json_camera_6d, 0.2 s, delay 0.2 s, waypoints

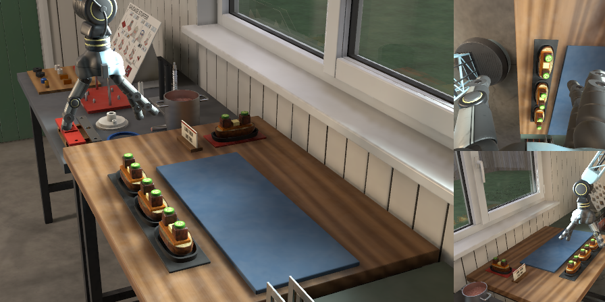R -307 -85 1610, 0 91 41, 92 -16 36, 152, tips 0 -92 176, 30 117 163, 0 90 178, -30 122 159. Base. Camera 800, 0 -91 -42
{"arm": {"position": [-0.307, -0.085, 1.610], "rotation": [-0.390, -0.381, 0.838, 0.921, -0.158, 0.357], "gripper": 0.152, "thumb": [0.000, -0.092, 0.176], "index": [0.030, 0.117, 0.163], "middle": [0.000, 0.090, 0.178], "ring": [-0.030, 0.122, 0.159]}, "base": [0.000, 0.000, 0.000]}

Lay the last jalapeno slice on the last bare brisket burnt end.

{"done": true}
